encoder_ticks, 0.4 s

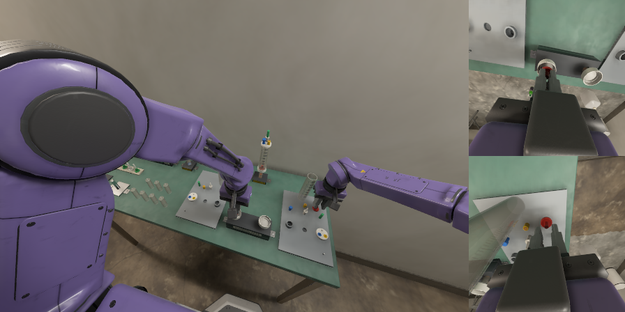R joints 111 39 48 90 88 74 -163, 548 -235 54, 0 0 -100, 4 -100 0, 21. L joints 155 -11 23 118 10 -41 34, 410 89 119, 0 0 -100, -4 -100 0, 9. Torso joints 782. Base. Camera 131 21 644, 71 19 -68, 25 -97 0
3311,2490,2597,3070,3046,2895,196,21,3816,1928,2306,3391,2158,1583,2431,9,782,0,0,2048

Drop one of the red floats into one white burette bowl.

3288,2484,2596,3061,3042,2874,206,21,3791,1917,2301,3389,2150,1612,2422,7,782,0,0,2048
